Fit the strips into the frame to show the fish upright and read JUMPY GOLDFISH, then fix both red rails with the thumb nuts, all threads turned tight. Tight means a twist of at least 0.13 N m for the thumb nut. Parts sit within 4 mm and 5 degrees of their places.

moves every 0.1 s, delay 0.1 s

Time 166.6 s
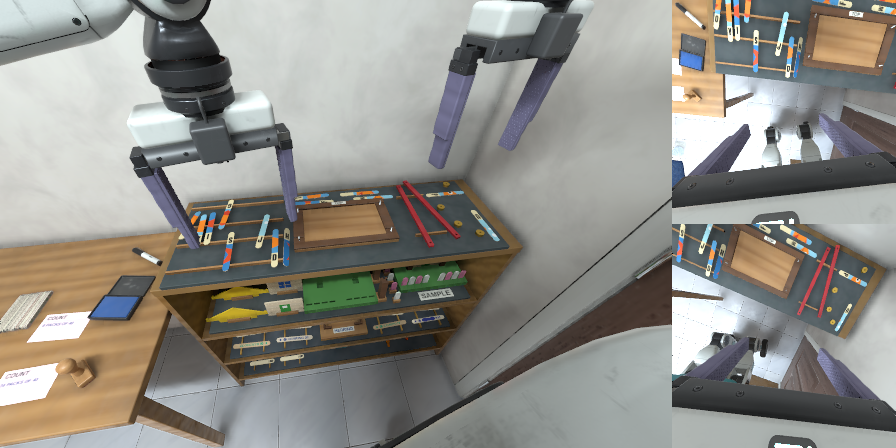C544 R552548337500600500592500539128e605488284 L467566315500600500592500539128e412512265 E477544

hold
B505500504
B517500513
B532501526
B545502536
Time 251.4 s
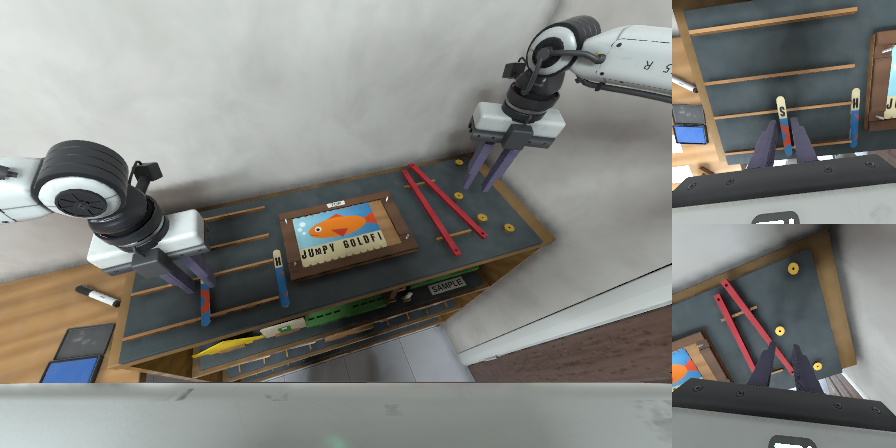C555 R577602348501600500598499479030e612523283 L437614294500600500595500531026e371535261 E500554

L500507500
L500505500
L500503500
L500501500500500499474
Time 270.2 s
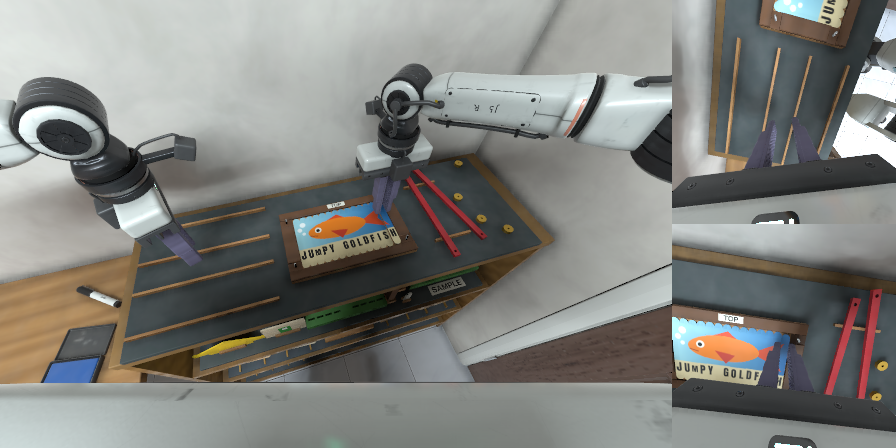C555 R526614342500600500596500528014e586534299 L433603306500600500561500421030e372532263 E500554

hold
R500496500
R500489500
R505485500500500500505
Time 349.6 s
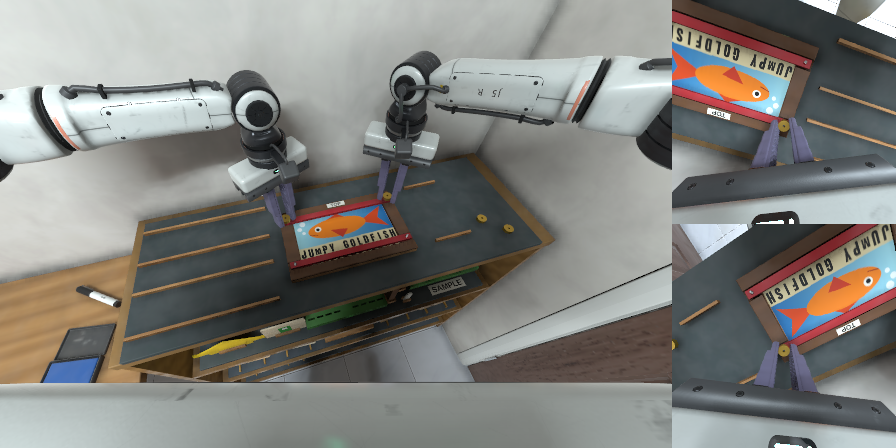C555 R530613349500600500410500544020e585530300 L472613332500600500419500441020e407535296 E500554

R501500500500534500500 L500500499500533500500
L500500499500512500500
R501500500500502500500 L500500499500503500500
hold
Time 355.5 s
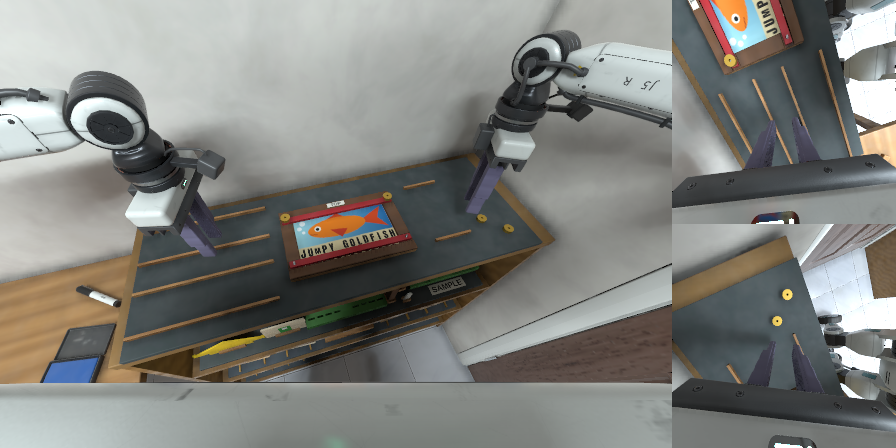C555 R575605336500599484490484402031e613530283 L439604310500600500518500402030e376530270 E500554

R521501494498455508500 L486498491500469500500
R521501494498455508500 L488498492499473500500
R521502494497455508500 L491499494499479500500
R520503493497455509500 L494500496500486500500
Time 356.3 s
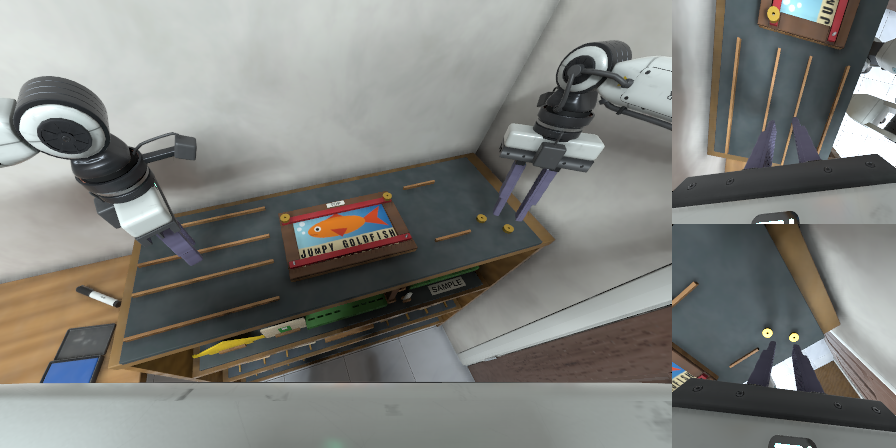C555 R592606331500597477593491465031e619533277 L433603306500600500561500421030e372530263 E500554

R513511497499473506500e503503497
R509518497499480504500
R504514498499489502500
R501505500
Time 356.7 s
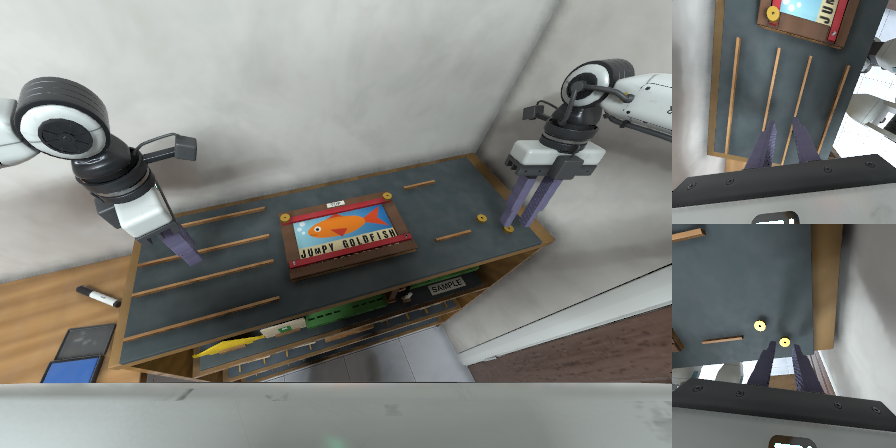C555 R597612329501597475600499501031e620534275 L433603306500600500561500421030e372530263 E500554

hold
hold
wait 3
R500504501
R500508502500500501500
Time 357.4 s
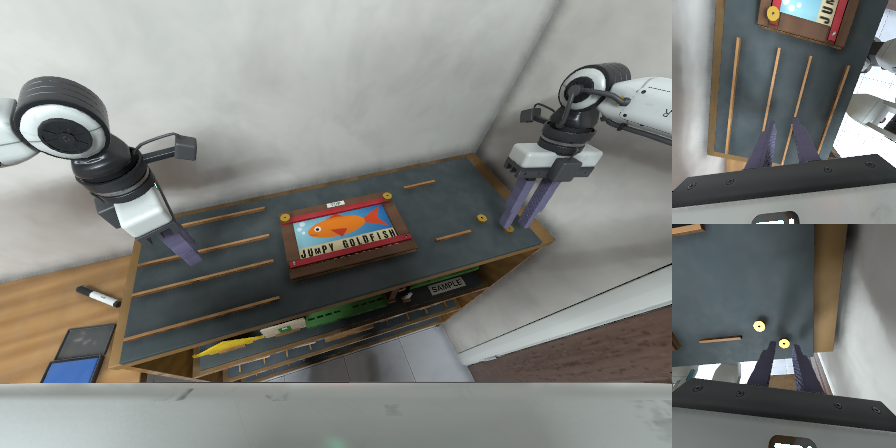C555 R597613329501597476600500502031e620535276 L433603306500600500561500421030e372530263 E500554

R500510502
R500509501
R500507500
R501505500
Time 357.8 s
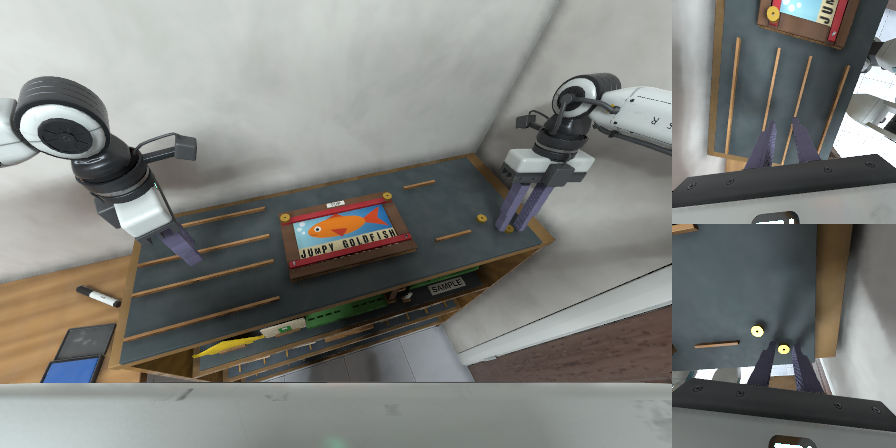C555 R597617330500597475600500502031e619537276 L433603306500600500561500421030e372530263 E500554

R501503500
R500501500500500500469
hold
R500500500
hold
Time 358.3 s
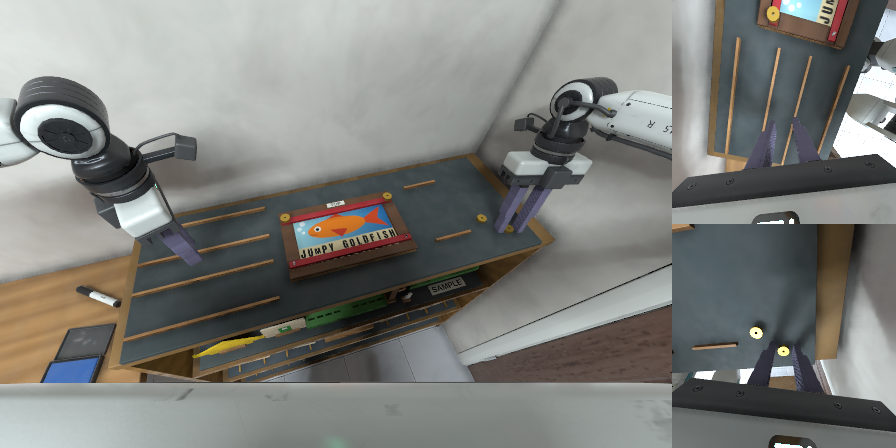C555 R597617330500597475600500502031e619537276 L433603306500600500561500421030e372530263 E500554

hold
hold
R500499500
R500490500
R498481499500501500500
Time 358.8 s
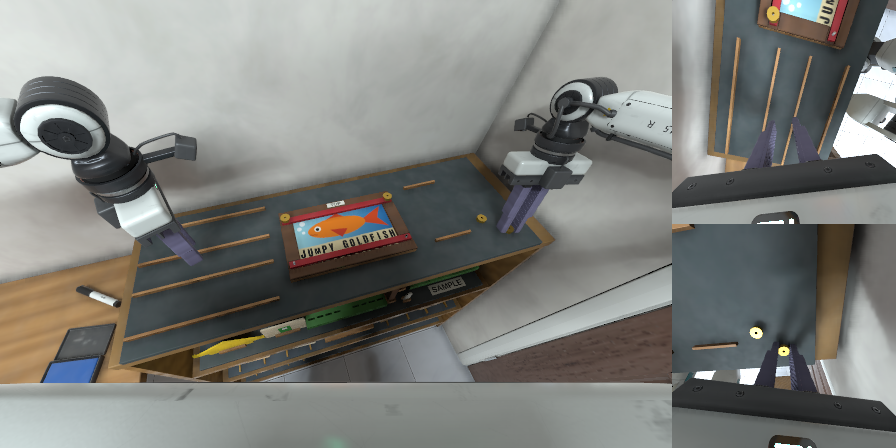C555 R597617330500597475600500502019e619537276 L433603306500600500561500421030e372530263 E500554

R488475497501506499500
R476474494502512498500
R461482492503519498500
R450492489503525498500
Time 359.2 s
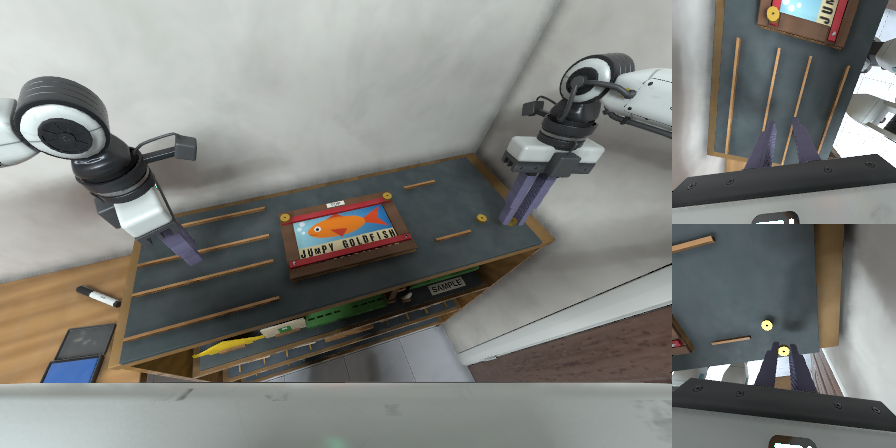C555 R589606328499598478599498489019e621533275 L433603306500600500561500421030e372530263 E500554

R443497487503528498500e497495503
R440497487504530499500
R440497487503531500500
R440498487503531501500 L500500500
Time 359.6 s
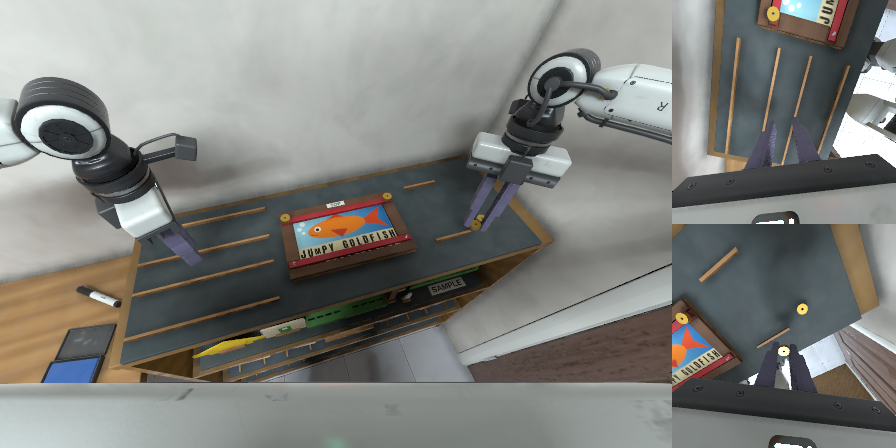C555 R564605322495599486586497448019e618532278 L433603306500600500561500421030e372531263 E500554

R439499486502531501500
R439499486502531501500
R440500487502530502500e477496520
R440500487501530503500
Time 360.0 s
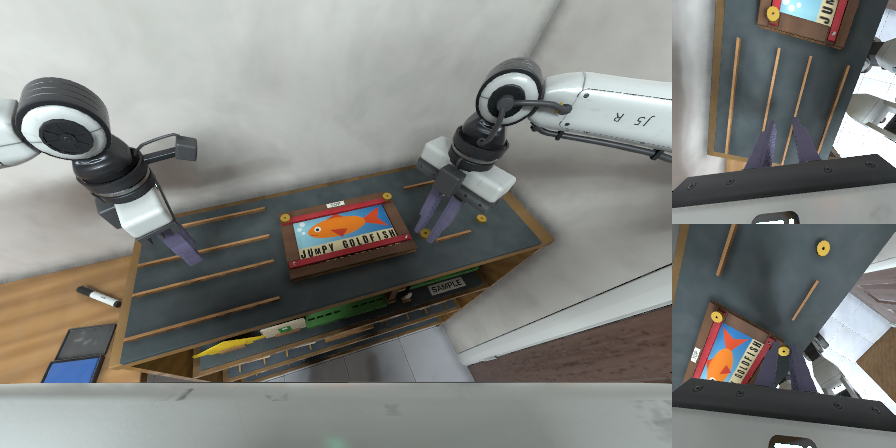C555 R537604316489599493553500415019e609531286 L433603306500600500561500421030e372531263 E500554

R440500487501531504500
R440502487501531504500
R440503487500531504500
R441503487499530505500
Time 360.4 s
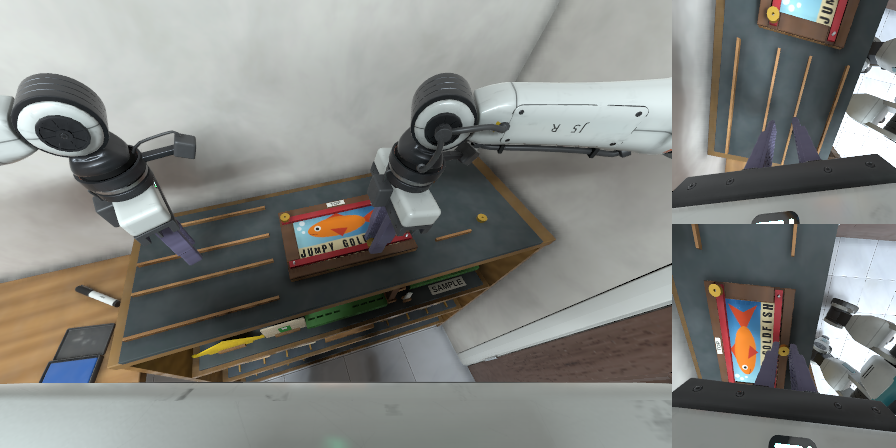C555 R511604310483599501510503401019e593530296 L433602306500600500561500421030e372530263 E500554

R446503488499528506500
R454503490500525505500
R464507492500519504500
R474511494499513503500
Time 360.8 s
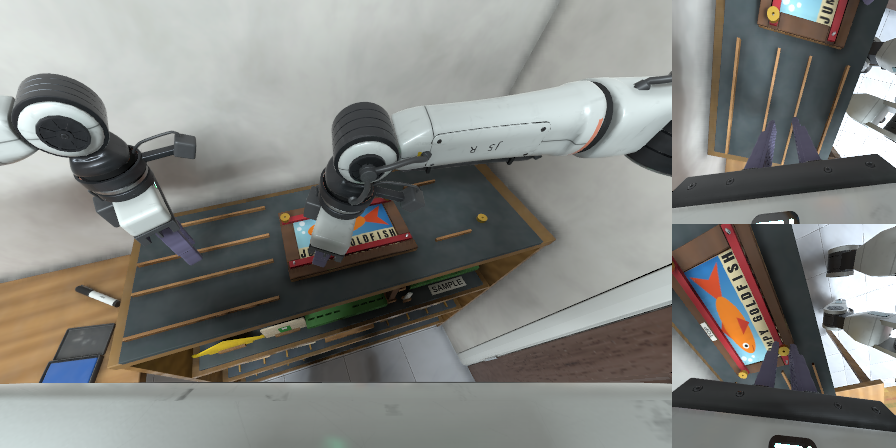C555 R490606306479597507474502404019e579532301 L433602306500600500561500421030e372530263 E500554

R487508497499507502500
R497502499500502501500
hold
hold
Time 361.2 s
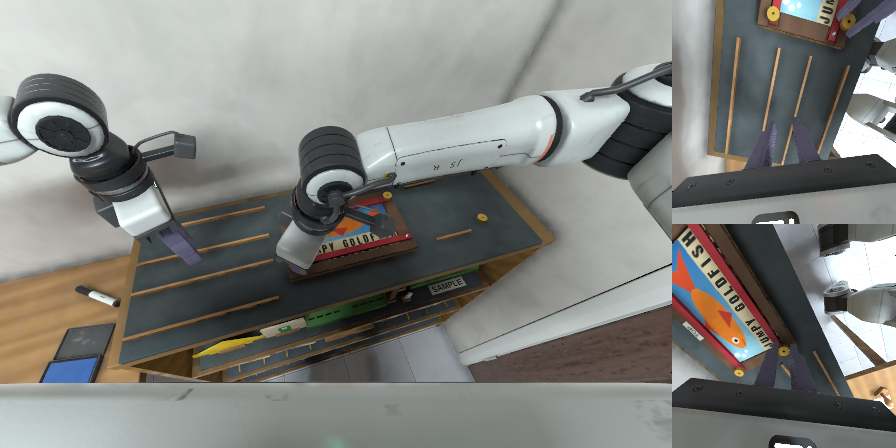C555 R483609304477597509462500407019e573534302 L433602306500600500561500421030e372530263 E500554

R500500501
hold
R500500500
hold
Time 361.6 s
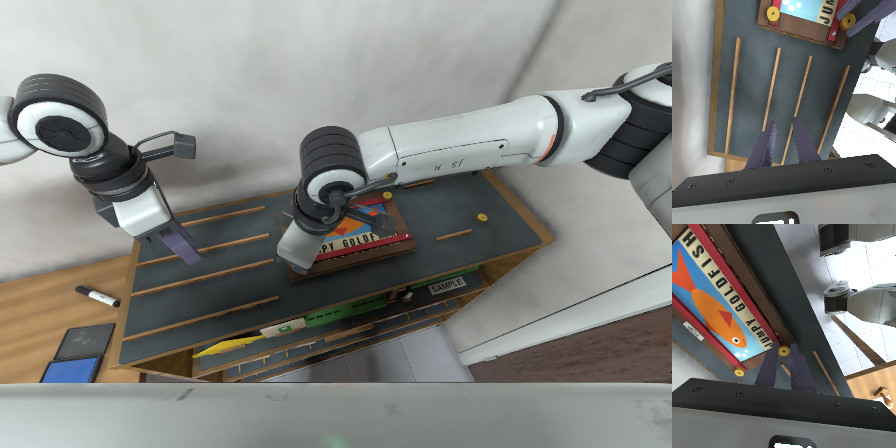C555 R483609304477597509462500407019e573534302 L433602306500600500561500421030e372530263 E500554

hold
R492500504
R486500507
R489501504
R497502501
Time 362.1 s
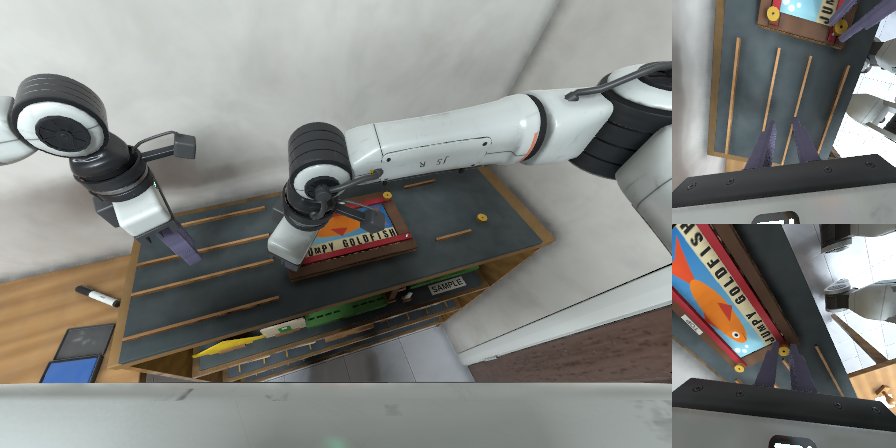C555 R480609306477597509462500407019e570534303 L433602306500600500561500421030e372530263 E500554

R500503500e500498500
R500504500
R500503500
R500503500
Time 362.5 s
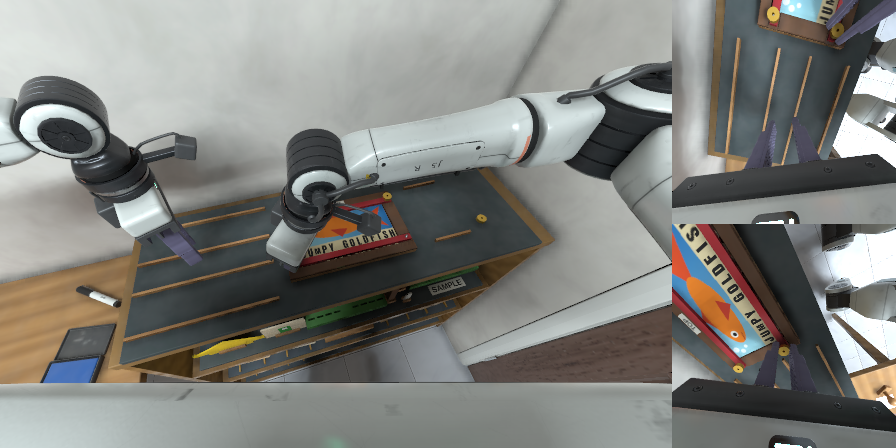C555 R480611306477597509462500407019e569535303 L433603306500600500561500421030e372530263 E500554

R500502500
R500502500
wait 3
R500501500500500500510
R500501500500500500509
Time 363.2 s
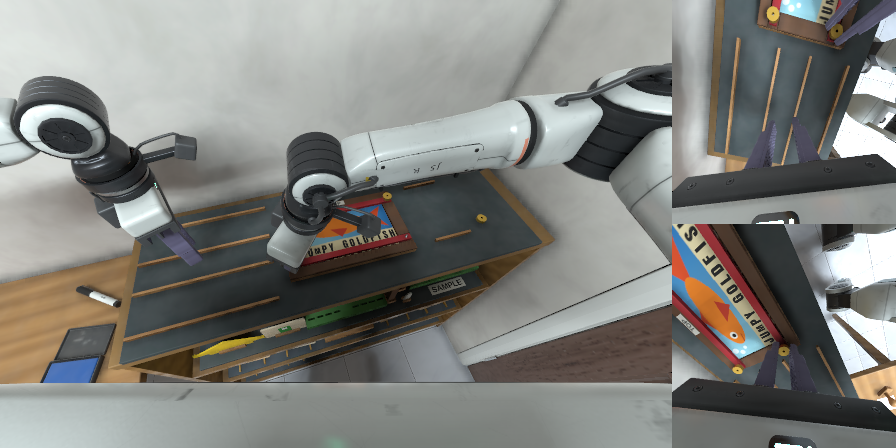C555 R479611306477597510462500407019e569535303 L433603306500600500561500421030e372530263 E500554

hold
hold
hold
R500500500
R500497500
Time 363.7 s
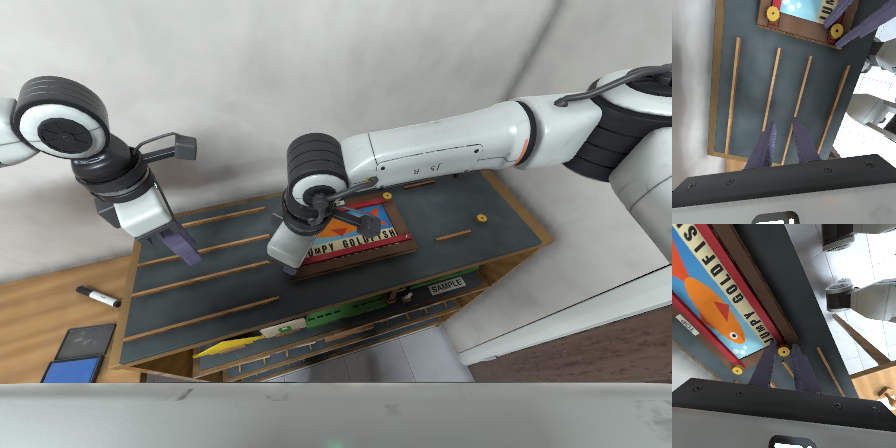C555 R479612306477597510462500407028e569535303 L433603306500600500561500421030e372530263 E500554

R500491500
R507488502501497499503
R518488505502491498500
R533490510502483497500
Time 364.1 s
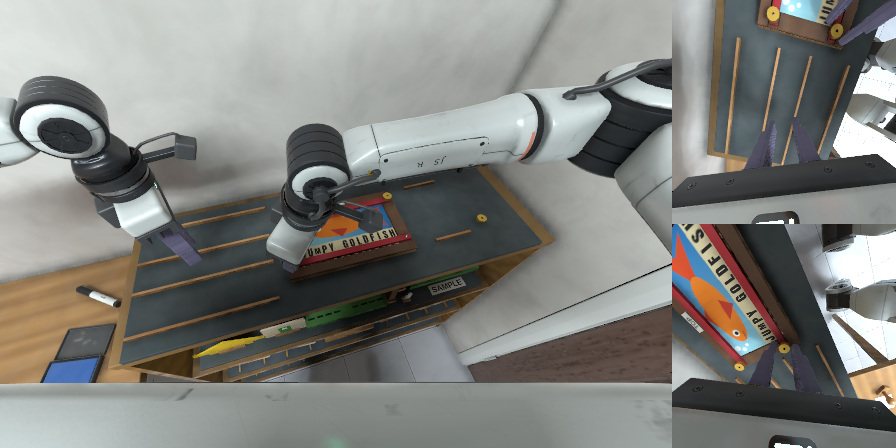C555 R482608306478597510466502406028e573533303 L433603306500600500561500421030e372530263 E500554

R547493514504475495500
R556496516504470494500
R561497517504467493500
R563498518504466493500
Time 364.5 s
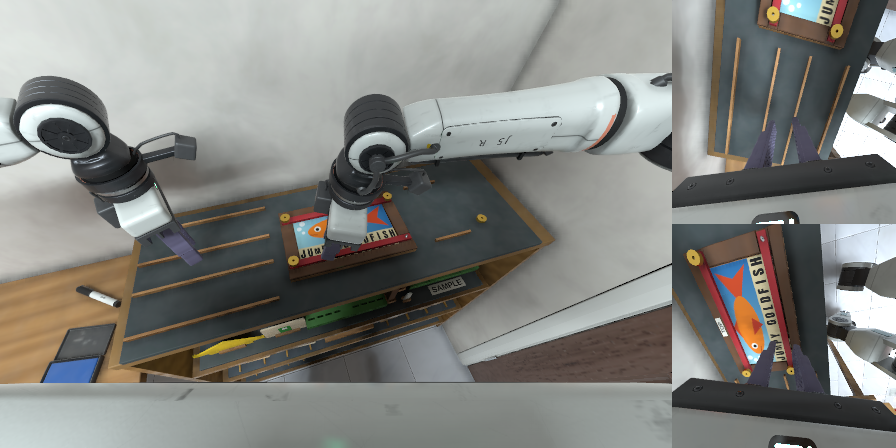C555 R503605313481598507505508400031e592530297 L433603306500600500561500421030e372530263 E500554

R563499518504466493500
R563499518503466493500e536496477
R562499518503466493500e531495477
R562500518502465494500e529498476
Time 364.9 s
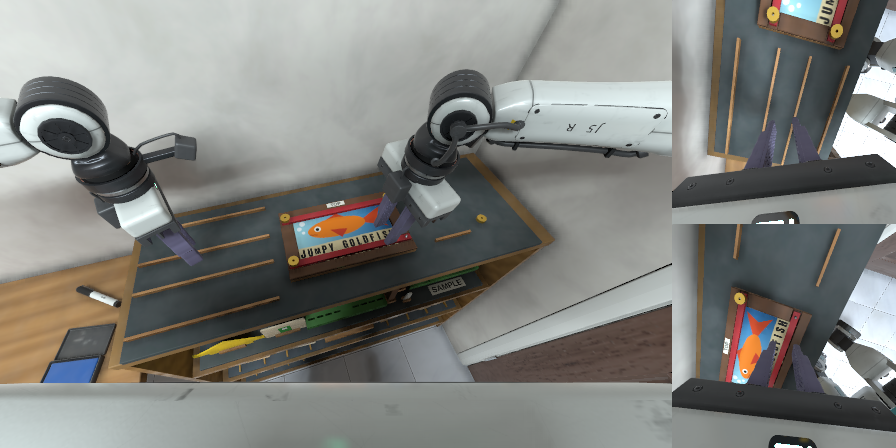C555 R528605320487599505548511413031e606530289 L433603306500600500561500421030e372531263 E500554

R563501519501465494500e524501478
R563502518501465494500e521501479
R562503518501465494500e517502482
R559503517501467495500e512501486
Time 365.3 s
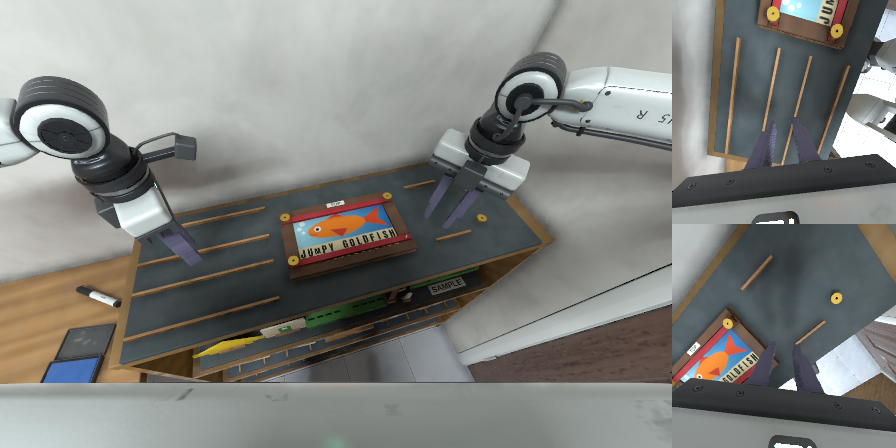C555 R555605328493600502586507450031e617529278 L433603306500600500561500421030e372530263 E500554

R553504516500471495500
R544509513500476496500
R533519509500481497500
R520520506500488498500
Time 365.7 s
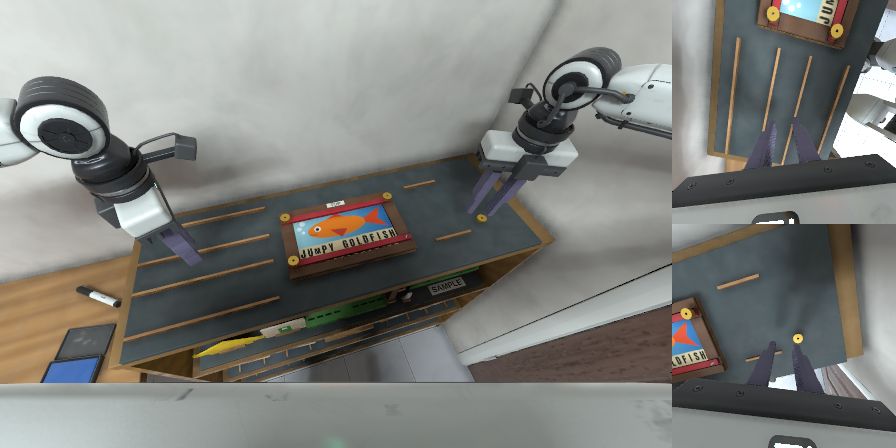C555 R581608335498600500600502495031e623531273 L433603306500600500561500421030e372530263 E500554

R508509503500495499500
hold
hold
hold
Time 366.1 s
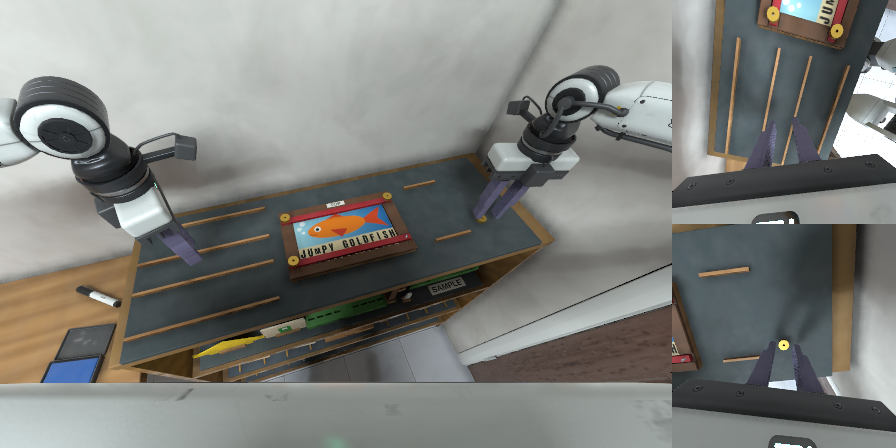C555 R584612336500600500600500502031e622532273 L433603306500600500561500421030e372530263 E500554

hold
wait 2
R500505501
R500509502
R500511502
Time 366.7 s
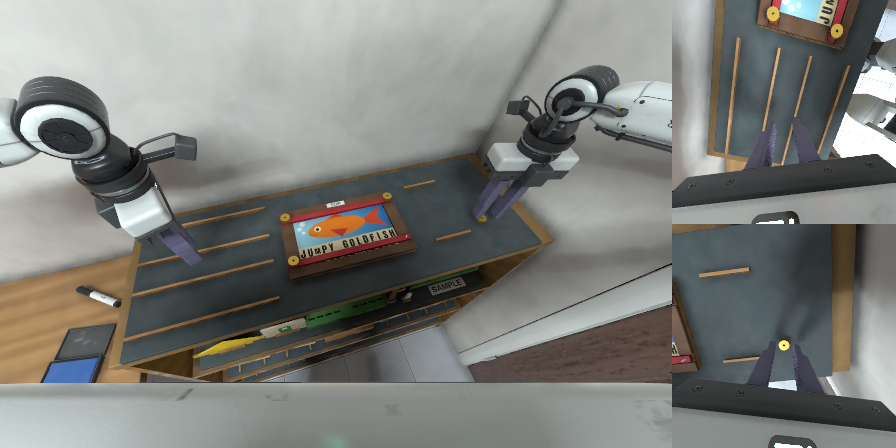C555 R584613336500600500600500502031e622533273 L433603306500600500561500421030e372530263 E500554

R500510501
R500508500
R500505500
R500503500
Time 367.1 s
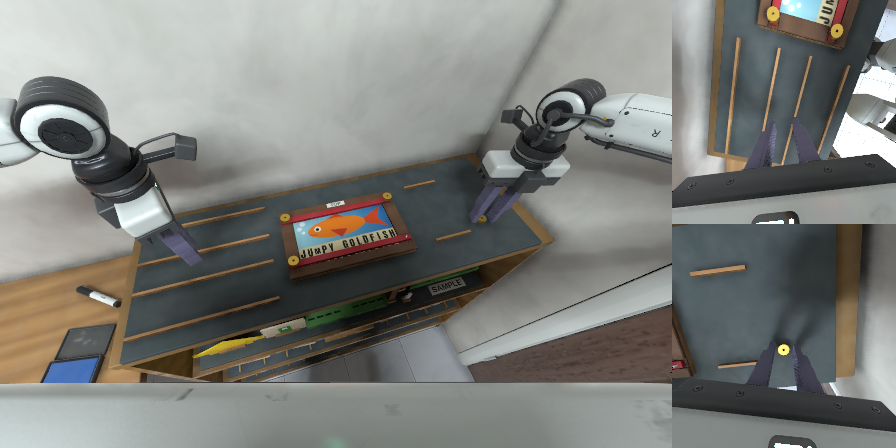C555 R584617337500600500600500502031e622534274 L433603306500600500561500421030e372530263 E500554

R500502500500500500469
hold
hold
hold
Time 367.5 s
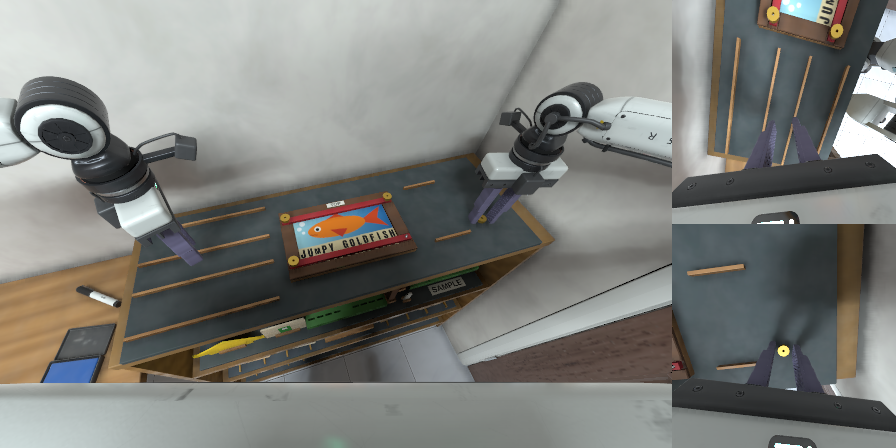C555 R584618337500600500600500502020e622534274 L433603306500600500561500421030e372530263 E500554

hold
hold
R500498500 L501500500500498500500
R500490500 L506500500500491500500
R499481500 L513501500500483500500
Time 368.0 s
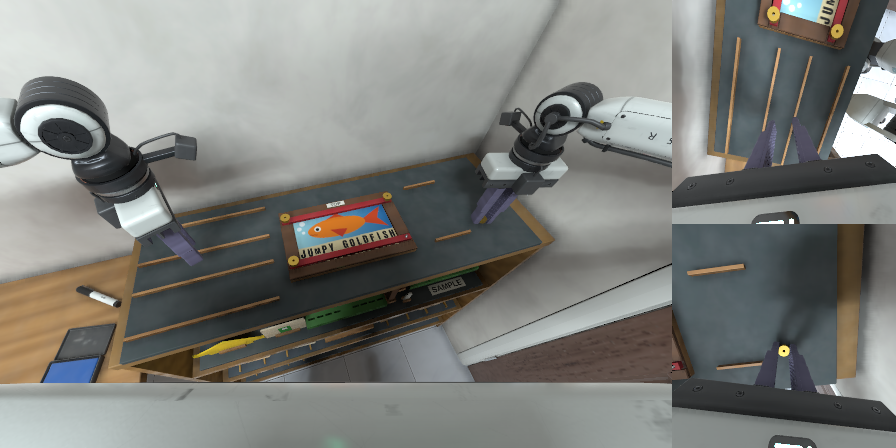C555 R584618337500600500600500502018e622534274 L433603306500600500562500421030e372530263 E500554

R492474498500499500500 L521502500500472500500
R484473497500497500500 L527503500500464500500e514496521
R475481495500495500500e494489507 L530503499500459499500
R467491493499494500500e490491512 L531502499500456499500
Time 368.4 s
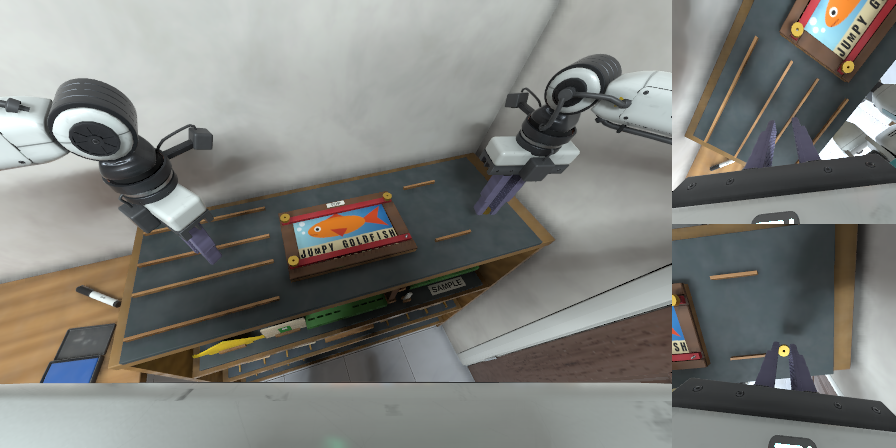C555 R581607336500600501600500504018e622531274 L442603306500600500587500451030e377529270 E500554

R462496492499493500500 L531501500500456500500
R461499491500492500500 L531500500500456500500
R461499492500492500500 L532499500500455499500
R460500492500493500500 L532501499500455499500
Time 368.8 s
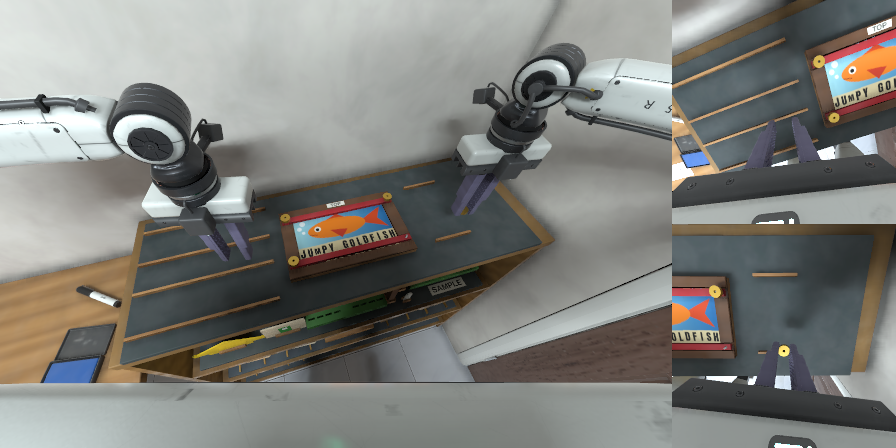C555 R565605333500600500599500515018e617529279 L456604306500600500599500516030e386529281 E500554

R460501491500493501500 L532503500500456500500
R461502492500492501500 L531503500500457500500
R464503492500493501500 L529503500500460499500
R469504493500494500500 L525504499500465499500e519501512
